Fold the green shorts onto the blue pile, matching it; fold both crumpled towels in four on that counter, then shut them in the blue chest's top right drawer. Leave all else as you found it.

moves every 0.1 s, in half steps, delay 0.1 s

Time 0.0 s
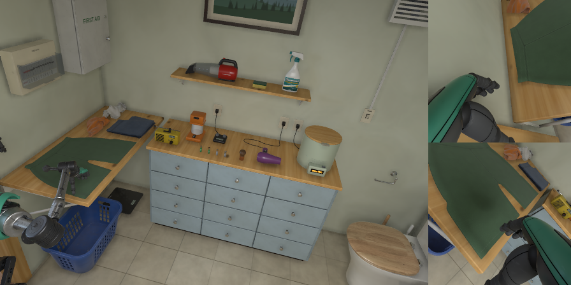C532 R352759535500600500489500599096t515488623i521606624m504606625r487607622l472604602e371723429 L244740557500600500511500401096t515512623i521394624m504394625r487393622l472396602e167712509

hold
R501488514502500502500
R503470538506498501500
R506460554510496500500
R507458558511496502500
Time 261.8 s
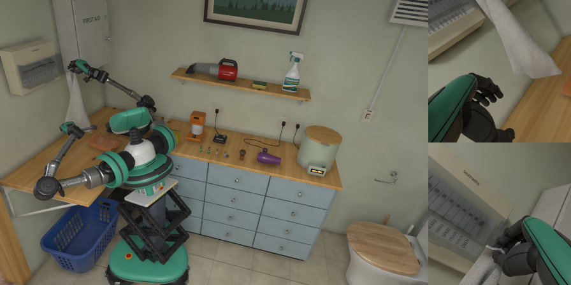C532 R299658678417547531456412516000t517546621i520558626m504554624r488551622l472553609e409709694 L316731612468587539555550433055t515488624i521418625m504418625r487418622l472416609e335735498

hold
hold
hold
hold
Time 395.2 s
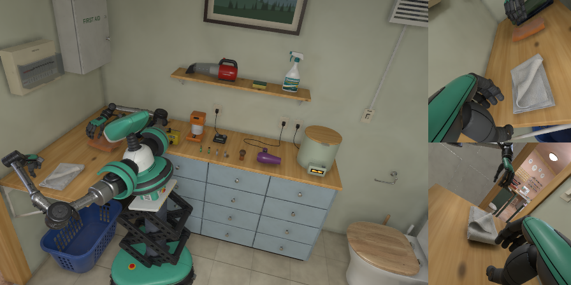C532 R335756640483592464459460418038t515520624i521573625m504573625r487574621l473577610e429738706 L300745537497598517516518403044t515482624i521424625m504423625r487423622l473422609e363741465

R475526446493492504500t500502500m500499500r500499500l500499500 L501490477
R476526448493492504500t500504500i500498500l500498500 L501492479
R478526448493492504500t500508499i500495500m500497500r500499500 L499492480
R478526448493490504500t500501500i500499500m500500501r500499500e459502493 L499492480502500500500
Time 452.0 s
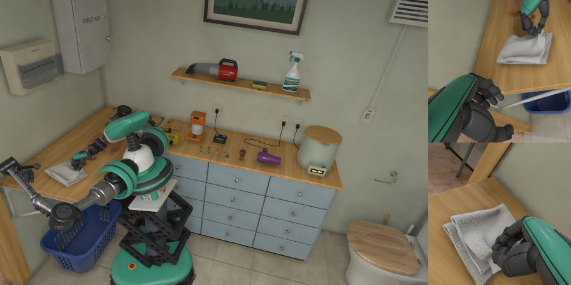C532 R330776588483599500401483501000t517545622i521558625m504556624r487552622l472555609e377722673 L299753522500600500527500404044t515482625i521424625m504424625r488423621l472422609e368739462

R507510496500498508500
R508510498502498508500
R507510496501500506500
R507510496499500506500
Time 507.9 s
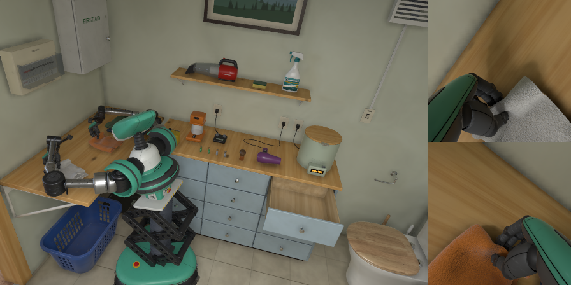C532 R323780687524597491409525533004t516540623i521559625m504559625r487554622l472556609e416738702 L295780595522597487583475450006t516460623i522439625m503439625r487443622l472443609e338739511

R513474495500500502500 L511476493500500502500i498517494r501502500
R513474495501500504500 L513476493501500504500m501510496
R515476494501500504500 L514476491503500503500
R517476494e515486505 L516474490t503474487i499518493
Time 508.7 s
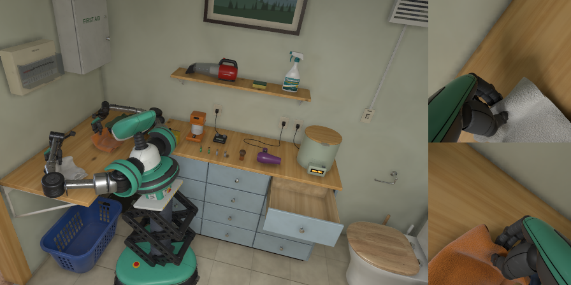C532 R329770685520598493408521533004t516540623i521559625m504559625r487554622l472556609e422735704 L301770592517598489584479450006t516460623i520438626m504439625r488444622l472443609e340736506

hold
L500500500
hold
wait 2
R512490497500500502500 L511488493502500502500
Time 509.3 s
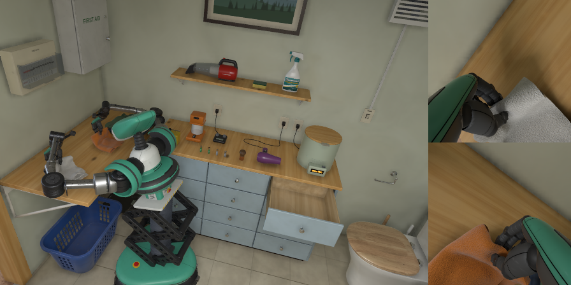C532 R329770685520598493408521533004t516540623i521559625m504559625r487554622l472556609e422735704 L301770592518598489584479450006t516460623i520438626m504439625r488444622l472443609e340736506

R523478493503500503500 L520478487503498503500
R528470489503500503500 L525470484e510486479
R528470489501500504500 L526472486501498504500e510484481
R527472492501500504500 L524474486501498504500
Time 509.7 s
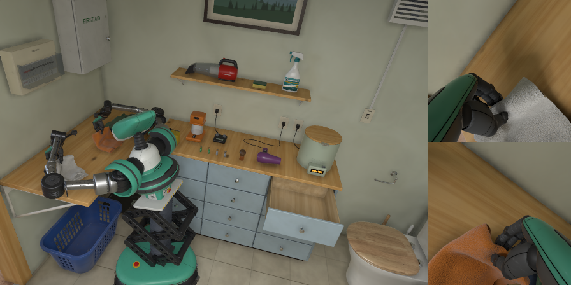C532 R333765683517598494408518534004t516541623i521559625m504559625r487554622l472556609e427734705 L305765590516598491585482450006t515460623i520438626m504439625r488444622l472443609e342733502

R527474492501500504500 L524472486503498503500
R526474490501500504500t503525488 L525474484503498503500
R526472490501500504500 L525472484
R526472490501500504500 L524472486501500504500
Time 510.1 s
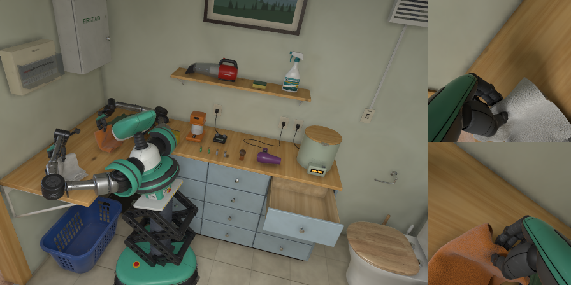C532 R339760681514599495407514534004t516541623i521560625m504559625r487554622l472556609e432733706 L310760587513599493586486451006t515460623i520438626m504439625r488444622l472443609e344732498

R526474490501500504500 L524474486503498503500
R526474490503500503500i499483493 L526474486503498503500
R525474492r500499500 L522474487
R515482494500500502500 L512484491500500502500
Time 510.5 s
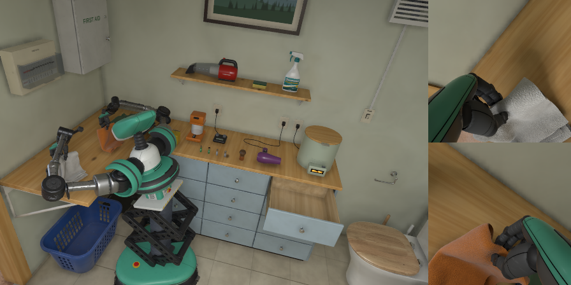C532 R344754679510599497407511534003t516541623i522560625m504559625r487554622l472556609e436732707 L315754584510599495587489452006t515460623i520438626m504439626r488444623l472443609e346730494

L505494497
R500500500t502525488
hold
hold
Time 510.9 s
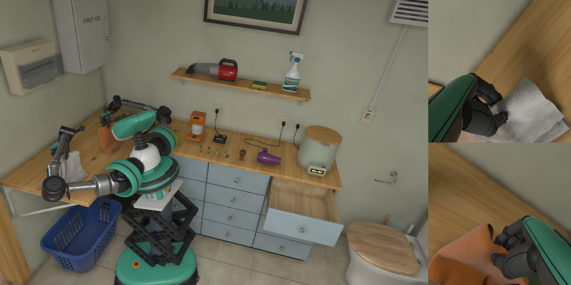C532 R346753679510599497407510534003t517541623i523560625m504559625r487553622l472555609e436732707 L316752583509599495587489452006t515460623i520438626m504439626r488444623l472443609e346730494

Rl500499500
Rm501490496
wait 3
R504496499 L504496499
R516486496 L515486493500498502500
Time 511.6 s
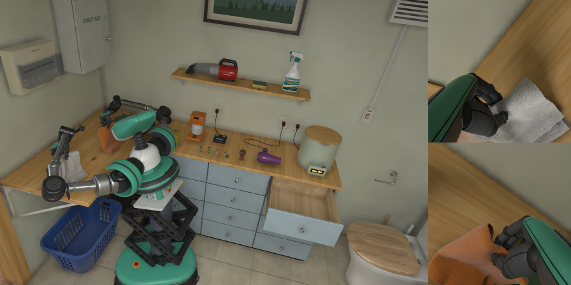C532 R346752679510599497407510534003t517541623i523560625m504559625r487553622l472555609e436732707 L316752583509599495587489452006t515460623i520438626m504439626r488444623l472443609e346730494

R529476491500500502500 L527476484
R534470488501500504500 L532470480501498504500
R532470489501500504500 L531470483503498503500
R528470489501500504500 L527472486502498502500
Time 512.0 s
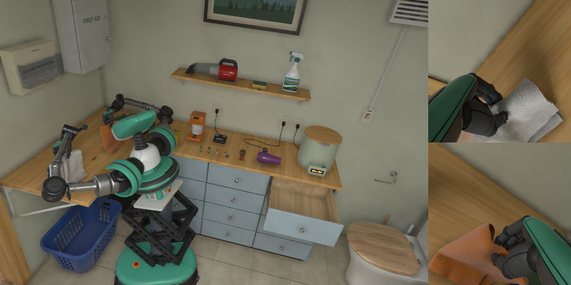C532 R352747677507600497406508534003t517541623i523560625m504559625r487553622l472555609e440732707 L322747579507600496588492453006t515460623i520438626m504439626r488444623l472443609e349729491

R524472490 L522472489500498502500
R521470491502500502500e504496499 L520470489501498504500e509484494
R519470492e506488499 L518470490500496502500e509484494
R514470491500498502500 L514468491500496502500
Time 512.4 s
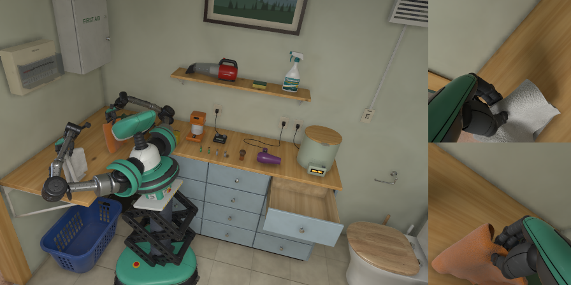C532 R357741675506600498406506534003t517541623i523560625m504559626r487553622l472555609e442730707 L327741577505600497589494455006t515459623i520438626m504439626r488444623l472443609e350726489

R512466489 L513466493500496500500
R510468490 L511468495500494500500
R506468488 L509468496500494500500
R505472487 L507472496500494500500
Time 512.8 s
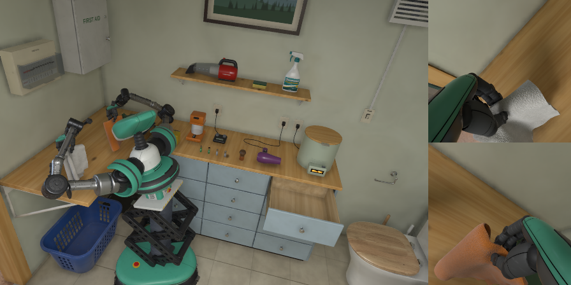C532 R359734672505600498406505534003t517541623i523560625m504559626r487553622l472555609e441727706 L329733576505600498591495458006t515459623i520438626m504439626r488444623l472443609e350723491

R505478485 L505478497500494500500
R500486484 L502486500500494500500
R497490480 L500492500
R496492472 L500494500500496500500
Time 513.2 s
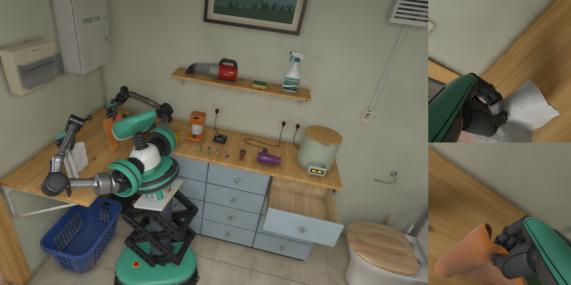C532 R359730669505600498406505534003t517541623i523560625m504559626r487553622l472555609e438725706 L330730575505600498592495462006t515459623i520438626m504439626r488444623l472443609e350721492

R494494466 L500494500
R493494461 L502494500500496500500
R492496457 L502494500r500502499
R491496453e471482488 L500496500500498500500
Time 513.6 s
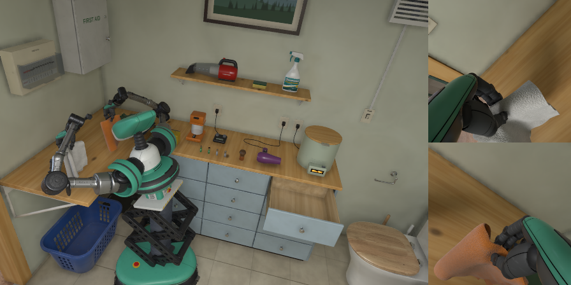C532 R357729661505600498406505534003t517541623i523560625m504559626r487553622l472555609e432723704 L330729576505600498593495464006t515460623i520438626m504439626r488444623l472443609e350721493

R490496449e472476486 L500496500500496500500
R489496443
R487498445 L502498500500498500500
R492500467 L500500498500498500500
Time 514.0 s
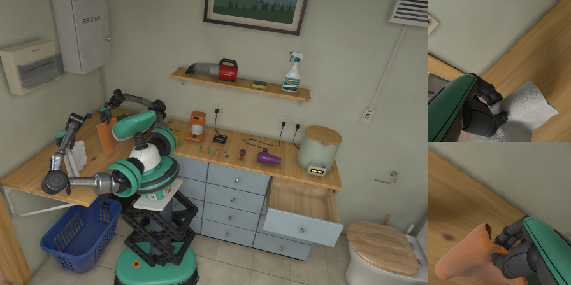C532 R355729649505600499406505534003t517541623i523560625m504559626r487553622l472555609e425718700 L330729575505600498594495466006t515460623i520438626m504439626r487444622l472443609e350720493

hold
R502498500
L502498502
hold
